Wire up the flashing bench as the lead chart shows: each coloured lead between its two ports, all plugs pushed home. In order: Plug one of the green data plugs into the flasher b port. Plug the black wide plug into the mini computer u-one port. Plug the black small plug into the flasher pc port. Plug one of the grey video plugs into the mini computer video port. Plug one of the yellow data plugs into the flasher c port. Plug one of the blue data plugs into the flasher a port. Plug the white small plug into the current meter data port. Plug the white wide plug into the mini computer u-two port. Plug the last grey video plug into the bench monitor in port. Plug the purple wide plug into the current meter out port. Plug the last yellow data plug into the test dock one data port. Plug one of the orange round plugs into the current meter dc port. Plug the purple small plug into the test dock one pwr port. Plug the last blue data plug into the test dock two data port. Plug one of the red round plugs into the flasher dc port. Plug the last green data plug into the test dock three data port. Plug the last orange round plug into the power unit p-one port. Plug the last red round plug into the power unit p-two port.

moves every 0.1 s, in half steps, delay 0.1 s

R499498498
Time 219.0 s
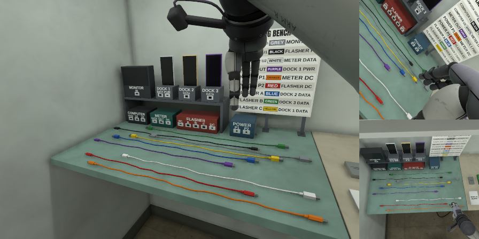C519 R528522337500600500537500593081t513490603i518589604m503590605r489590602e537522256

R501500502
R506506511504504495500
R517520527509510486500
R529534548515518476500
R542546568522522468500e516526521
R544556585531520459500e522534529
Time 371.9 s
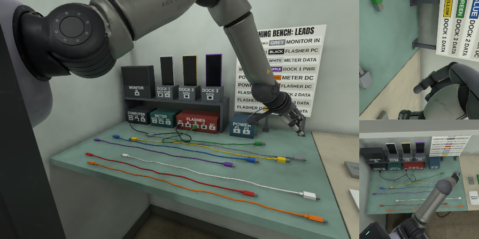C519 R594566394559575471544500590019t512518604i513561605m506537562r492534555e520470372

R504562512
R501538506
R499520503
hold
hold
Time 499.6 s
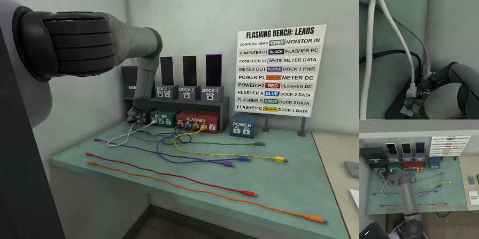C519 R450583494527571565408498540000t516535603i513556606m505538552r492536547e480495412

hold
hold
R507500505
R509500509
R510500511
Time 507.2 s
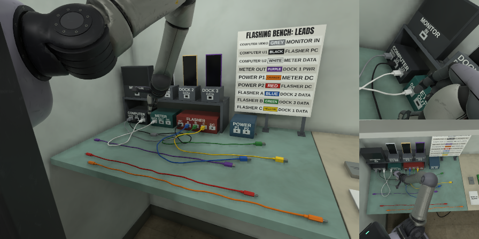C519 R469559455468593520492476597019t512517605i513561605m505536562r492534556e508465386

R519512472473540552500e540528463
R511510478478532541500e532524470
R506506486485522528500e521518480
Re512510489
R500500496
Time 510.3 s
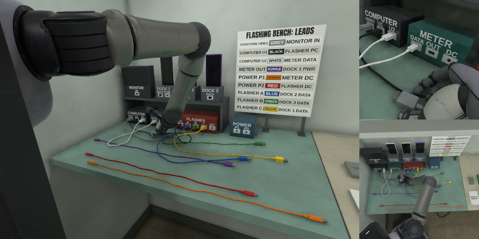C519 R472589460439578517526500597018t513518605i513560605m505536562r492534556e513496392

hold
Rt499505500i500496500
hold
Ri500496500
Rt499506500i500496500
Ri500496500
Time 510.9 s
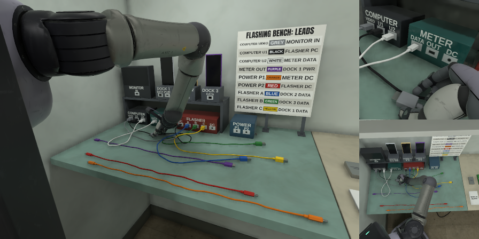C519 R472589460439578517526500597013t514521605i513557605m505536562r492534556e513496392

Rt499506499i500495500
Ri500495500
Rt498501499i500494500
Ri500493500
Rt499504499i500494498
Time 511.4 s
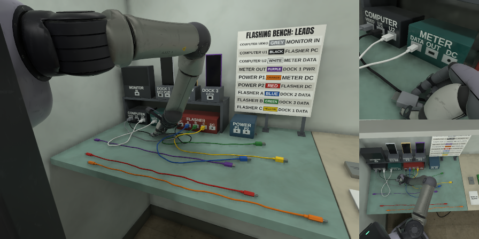C519 R472589460439577517526499597009t513524605i513554606m505536562r492534556e513496392

Rt501515496i502486495m500500498r500501498
R498504496t502523493i504478491m500500497r500500497
R498500496t502526491i504476490
R499496498m500500497r500500498
R499488498m500500497r500500498
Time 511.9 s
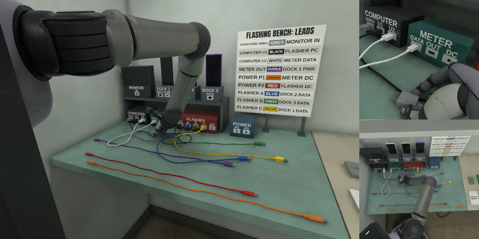C519 R472589460439578517526499597006t514526605i514553606m505537560r492534553e513496392

R499480498t501520492i502479491r500500498
R497474499t501514496i500486495m500500497r500500498
R497470499t501512497i499488496r500500498
R497472499m500500497r500500498
R499476498r500501498
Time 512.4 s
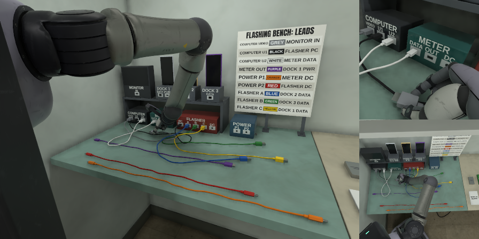C519 R472585460439578517526500597007t512525605i513552606m505537556r492534550e514493391

R499482498i502488496m500500498r500501498
hold
hold
Rm500501499r500501499
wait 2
R494496492500508500500
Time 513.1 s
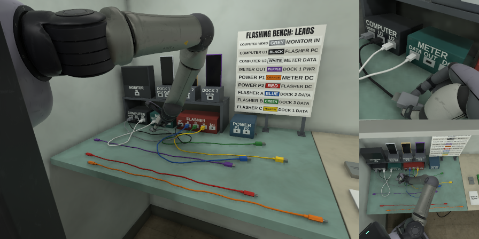C519 R472583460439578517526500597008t512525605i513552606m505537553r492536547e515491390

R490496485500518500500
R486494473500530500500
R484494465500538500500
R485496458499544498500
R484496456499548498500t501514496i502487496
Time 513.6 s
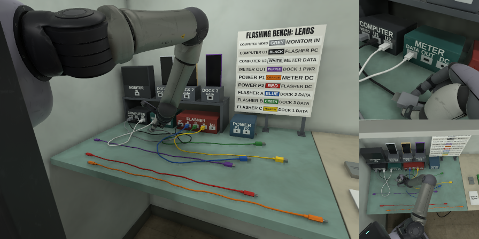C519 R471582457441577524538500592008t512525605i513552606m505538553r492536547e511486393

R484496456499550498500t501513496i502488496
R481498456499550498500t501516495i502486495
R481498456499550498500t501514496i502487496
R481500456499550498500t501513496i502488496
R480498457500550500500
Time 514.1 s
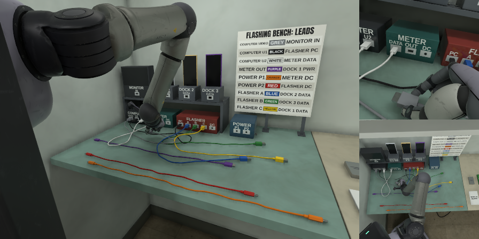C519 R468581449453578542567500574008t512525605i513552606m505538553r492536547e504483399

R480500457500550500500t502513496
R480500457500550500500
R480500457500548500500
R478498457499548498500
R478498457499548498500
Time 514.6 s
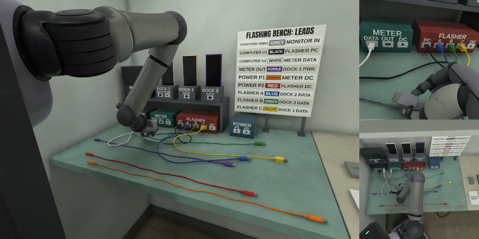C519 R465581441470578555588500547008t512525605i513553606m505538553r492536547e497487404

R476498458500550500500
R478500457500550500500
R479500459502550499500
R479500459502550499500
R477500460500550500500
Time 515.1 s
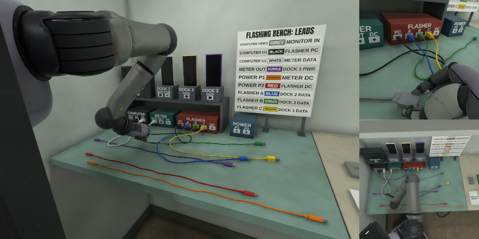C519 R462581433490578562599500515007t512525605i513553606m505538553r492536547e490494409

R477500460500550500500
R477502460499548498500e458526515
R482502469499548498500e454514515
R497504506499540498500e462492513
R513504552500532500500e475478509
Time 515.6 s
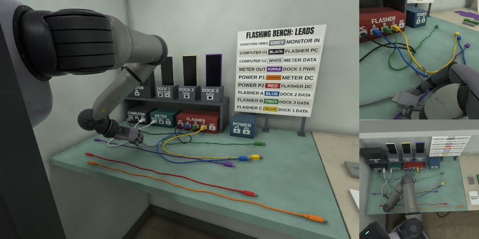C519 R459582425512578562598500481007t512525605i513553606m505538553r492536547e482500412

R531506594
R541508616
R542512618t502513496i502486495
R540518606t502516495i503484494
R527526578t502518494i503482493
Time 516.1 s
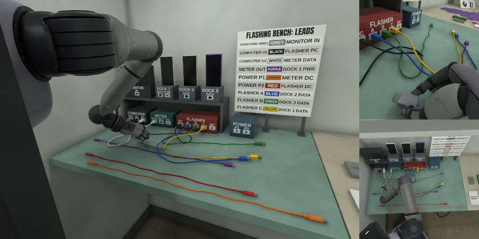C519 R464584441521578559594500467007t512525605i513553606m505538553r492536547e480497412

R518530552t502521493i503480493
R509524525t503523492i504478492
Rt503520493i504481493
Rt502513496i502487495r500501499
Rt501512497i502487496
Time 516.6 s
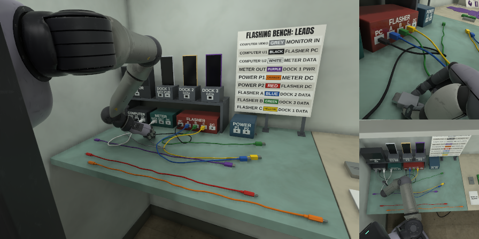C519 R468589452521578559594500467007t512526605i513552606m505538553r492536547e479501413

hold
hold
Rt501508498i502491497
Rt500502499i500497499
Rt500499500i500501500
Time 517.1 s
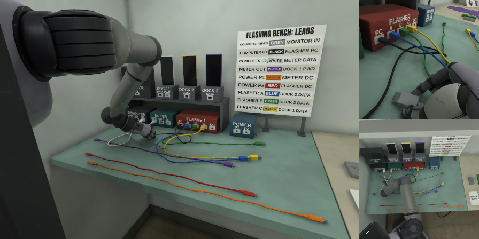C519 R468589452521578559594500467007t512525605i513553606m505538553r492537546e479501413

Rt500498500i500502500
Rt500496500i500503500
Rt500495500i500504500r500500501
Rt500492499i500507499m500500502r500499504
Rt500492499i500505499m500500505r500498506
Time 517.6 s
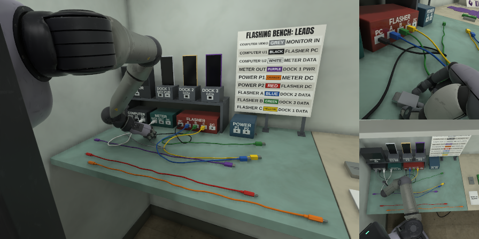C519 R468589452521578559594500467013t513522605i513557606m505538553r492537546e479501413

Ri500502500
Rt500499500m500500505r500499504
Rt500502501i500499500m500500505r500499504
Rm500500502
Rm500500502
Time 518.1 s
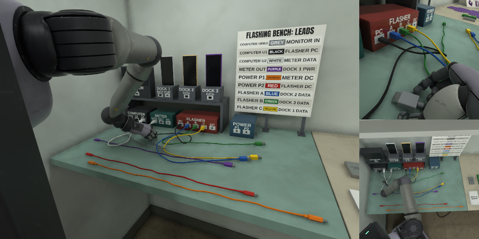C519 R468589452521578559594500467021t513516604i513561606m505537559r492534553e479501413

Rt500502500m500500501
Rm500499502
Rm500500501
Rm500500501
R497482499m500500501
R497458499500498500500
R499440498496490502500
R501436497490476503500
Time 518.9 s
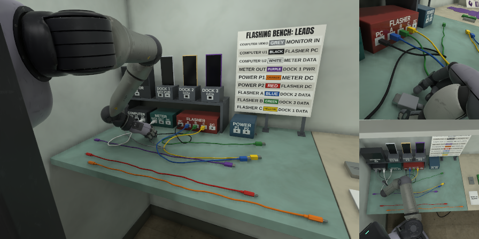C519 R468587453521578559595500467018t513518605i513560605m505537562r492534555e479499413

R504448498484466504500
R502464499481458503500t500499500i500501500
R502476499481456503500
R500484500480454501500
R500486500480454501500
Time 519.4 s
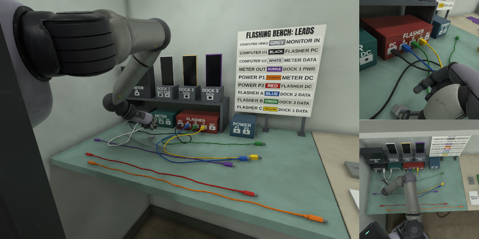C519 R468578452506584555599500489019t513518605i513561605m505537562r492534555e487489410

R501486502479454499500
R500486500478454498500
R500486500480454497500e535478477
R500488500479454495500
R500488500481454494500
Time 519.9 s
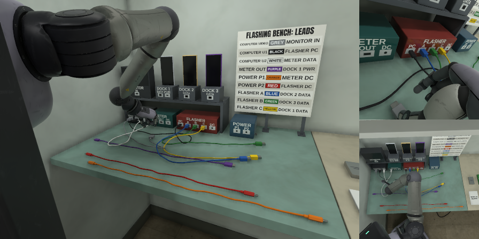C519 R468575452492591541598500521019t513517605i513561605m505537563r492534555e493483405

R501490502480454492500
R499492503482454491500
R499494503481454490500
R498496501483454489500
R498496501483454489500
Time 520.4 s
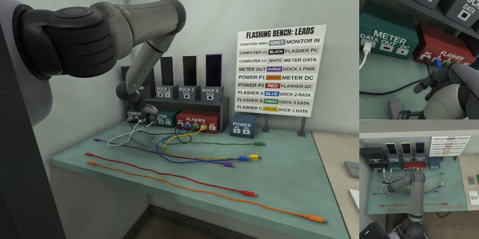C519 R468574453486596525586500551019t513517605i513561605m505537563r492534555e498479402

R498496501485454488500
R498496501486454487500
R496496502485454485500
R496498500487454484500
R496498500487454484500
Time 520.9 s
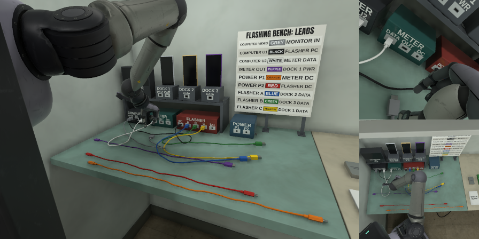C519 R468574452489599510566500575019t513517605i513561605m505537563r492534555e498475400

R496498500489454483500
R496498500491454482500
R496498500492454480500e491490500
R497498499492454480500
R497498499494454480500
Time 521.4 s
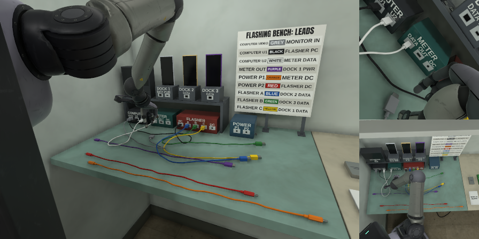C519 R468574452500600500538500592019t513517605i513561605m505537563r492534555e496471401

R496498497494454480500
R494500497496454479500
R495498498498454479500
R495498498501454479500
R496498497501454479500
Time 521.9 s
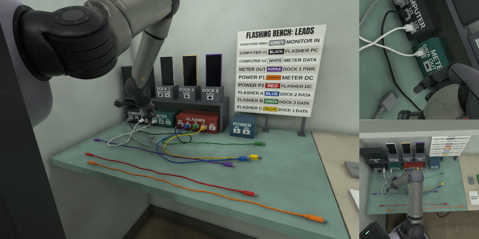C519 R468574452514599499507500600019t513517605i513561605m505537563r492534555e493469401

R495500496501454481500
R495500496503454480500
R497500495503454480500
R497500495505454479500
R497500495508454480500
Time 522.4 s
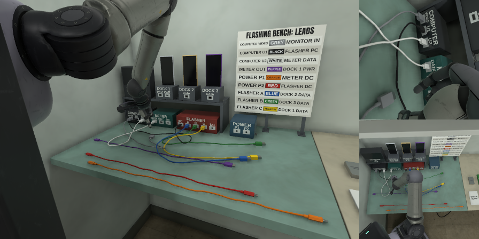C519 R468574452527596507475500597019t513517605i513561605m505537563r492534555e492467401

R497498495508454480500
R497498495509454482500e522510491
R497498495511454483500
R497500495511454483500
R499500494512454485500
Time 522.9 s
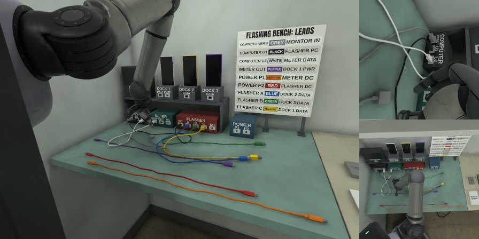C519 R468574452535591523445500584019t513517605i513561605m505537563r492534555e495468399

R497500495514454484500
R497500495515454485500
R500500496516454487500
R502502495516454487500
R502502495517454489500
